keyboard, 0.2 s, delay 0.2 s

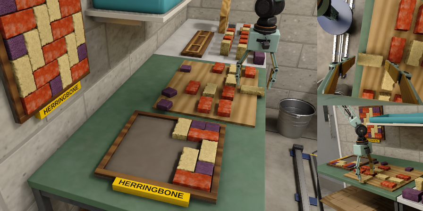R 440 559 1126, 0 100 0, -96 0 28, 120. Base. Camera 622, 0 52 85, 100 -1 0

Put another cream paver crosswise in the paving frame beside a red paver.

> f3 w1
